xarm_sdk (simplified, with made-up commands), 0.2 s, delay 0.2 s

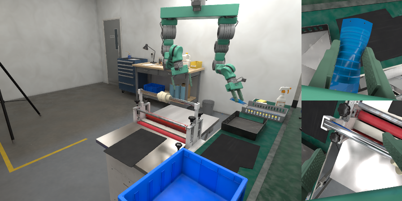R 456 -29 1132, 18 27 -94, 24 -94 -23, 104. L 360 360 1032, 46 38 -80, 64 -76 0, 39. Base. Camera 1622 107 1434, -90 -28 -33, -30 95 0
right.set_servo_cartesian([456.5, -28.9, 1132.1, -166.4, -13.6, 11.1])
right.set_gripper_position(850)
left.set_servo_cartesian([360.3, 359.7, 1032.5, 179.7, -36.8, 40.3])
left.set_gripper_position(321)
base.move(0.0, 0.0, 0.0)

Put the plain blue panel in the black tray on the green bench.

right.set_servo_cartesian([456.1, -28.9, 1131.9, -166.3, -13.5, 11.1])
left.set_servo_cartesian([352.3, 365.0, 1027.2, 179.8, -36.8, 41.8])
left.set_gripper_position(320)
base.move(0.5, 0.0, 0.0)
